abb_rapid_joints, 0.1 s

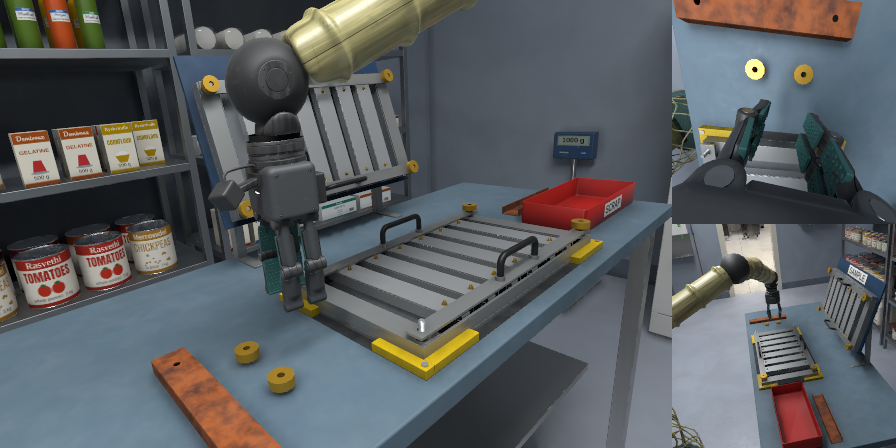R joints 114 1 49 69 -50 -66 -8, 860 125 86, -1 0 -100, 85 -52 0, 46. Torso joints 606. Base. Camera 577 499 295, 48 -83 -29, -87 -48 -8
MoveAbsJ [113.8,0.9,49.4,69.3,-49.8,-66.2,-8.0], vmax, fine, tool0;
g_MoveTo 45.7;
Set_torso [606.2];
Set_base [0.0,0.0,0.0];

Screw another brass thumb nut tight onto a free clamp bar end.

MoveAbsJ [110.7,-3.6,50.1,60.3,-49.2,-68.6,-9.9], vmax, fine, tool0;
